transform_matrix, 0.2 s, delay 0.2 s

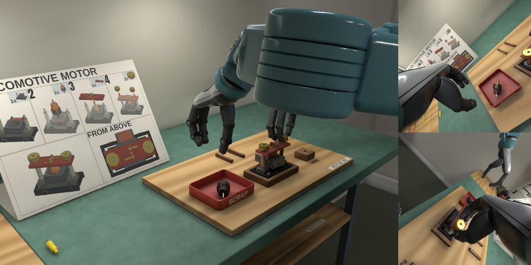R 507 -30 118, 0 0 -100, 7 100 0, 33, tips 15 22 124, 24 70 125, 7 71 125. L 536 232 171, 0 0 -100, -99 15 0, 42, tips 15 -18 124, 24 -75 125, 7 -75 125. Base. Camera 114 822 472, 57 -74 -36, -79 -61 1
right matrix: -0.998 0.068 0.000 0.507 0.068 0.998 0.000 -0.030 0.000 0.000 -1.000 0.118; gripper: 0.033; thumb: 0.015 0.022 0.124; index: 0.024 0.070 0.125; middle: 0.007 0.071 0.125
left matrix: -0.153 -0.988 -0.001 0.536 -0.988 0.153 0.000 0.232 0.001 0.001 -1.000 0.171; gripper: 0.042; thumb: 0.015 -0.018 0.124; index: 0.024 -0.075 0.125; middle: 0.007 -0.075 0.125
base: 0.000 0.000 0.000

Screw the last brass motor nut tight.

right matrix: -0.764 -0.645 0.004 0.507 -0.645 0.764 -0.002 -0.030 -0.001 -0.004 -1.000 0.115; gripper: 0.024; thumb: 0.015 0.027 0.124; index: 0.024 0.065 0.125; middle: 0.007 0.066 0.125
left matrix: -0.154 -0.988 -0.001 0.536 -0.988 0.154 -0.001 0.232 0.001 0.001 -1.000 0.171; thumb: 0.015 -0.019 0.124; middle: 0.007 -0.076 0.125
